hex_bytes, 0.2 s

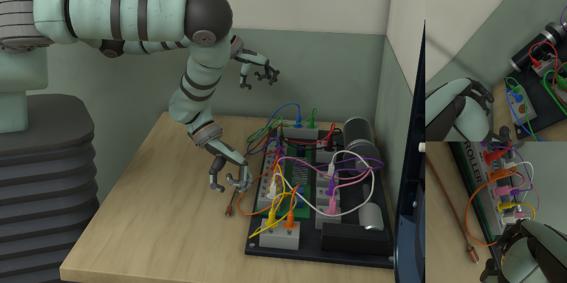R 40 600 1099, -7 88 -48, 99 0 -15, 11, tips 14 22 91, 14 56 92, 5 36 62. L 130 501 1499, 19 98 -1, -98 19 -10, 29, tips 13 -11 91, 13 -68 91, 5 -36 62. Base. Camera 1484, 0 40 92, 100 -1 0

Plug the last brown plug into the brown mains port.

8558018A380A64A7FCE03800800800800800800800800800800800800800800800A34800800800800800800800800800800800800
